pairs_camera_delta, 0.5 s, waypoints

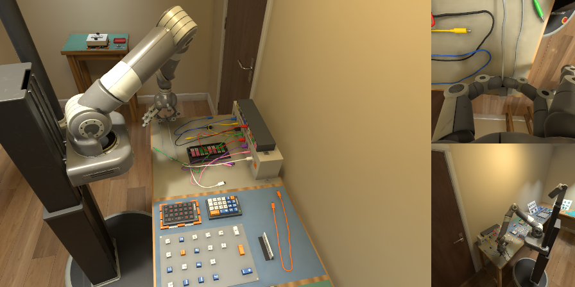R -260 -121 1342, -10 73 67, -95 12 -27, 0, tips 0 -14 157, 30 118 163, 0 9 160, -30 115 165. Base. Camera 1716, 7 -73 -68

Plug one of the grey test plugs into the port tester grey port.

position x=+51 y=-97 z=-32 rotation rx=-1.9 ry=+22.0 rz=+20.6 thumb thumb_x=+0 thumb_y=+3 thumb_z=-1 index index_x=+0 index_y=+0 index_z=+0 middle middle_x=+0 middle_y=-4 middle_z=-2 ring ring_x=+0 ring_y=+4 ring_z=-4 | base forward=+0 left=+0 turn_left=+0.0
